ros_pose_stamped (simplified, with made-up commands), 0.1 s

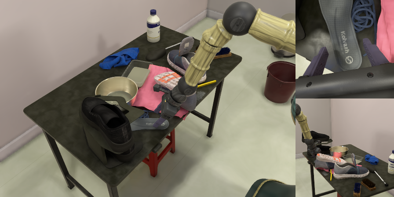R 640 236 45, 43 30 -85, 57 -82 0, 73. Camera 151 857 916, 47 -55 -69, -77 -63 -3
pose: {position: {x: 0.6397, y: 0.2362, z: 0.0455}, orientation: {x: -0.917, y: -0.289, z: -0.262, w: 0.082}}
gripper: {position: 0.0730}

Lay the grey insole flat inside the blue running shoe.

pose: {position: {x: 0.6419, y: 0.2372, z: 0.0317}, orientation: {x: -0.917, y: -0.289, z: -0.262, w: 0.082}}
